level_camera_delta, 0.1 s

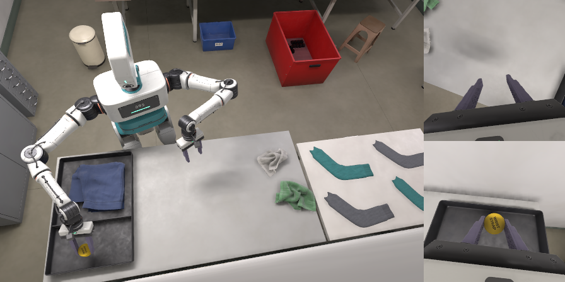R -509 1324 73, 5 83 -55, -99 -1 -10, 54. L -14 1222 531, 13 98 -17, -78 -1 -62, 69. Base. Camera 1429, 6 89 45, 100 -7 0

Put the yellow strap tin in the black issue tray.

R464500487499502500497 L500500500 B500500500
